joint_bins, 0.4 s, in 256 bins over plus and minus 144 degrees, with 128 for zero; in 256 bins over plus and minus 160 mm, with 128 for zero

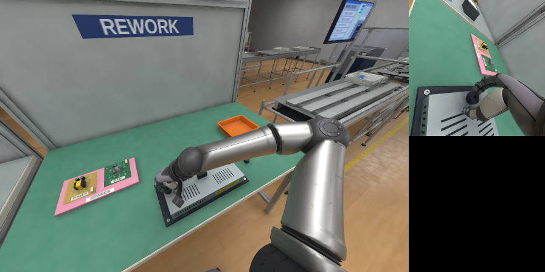R joints 136 54 52 134 -94 -43 39, 402 -48 865, 0 -1 -100, 75 67 -1, 33, tips 12 16 104, 20 62 105, 5 62 105, -8 33 56. Torso joints 622. Base. Camera 126 -42 1306, 68 -36 -63, -47 -88 0

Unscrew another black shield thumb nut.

130 112 131 128 126 107 178 104 128 128 128 128 128 128 128 128 128 128 128 128 128 128 128 128
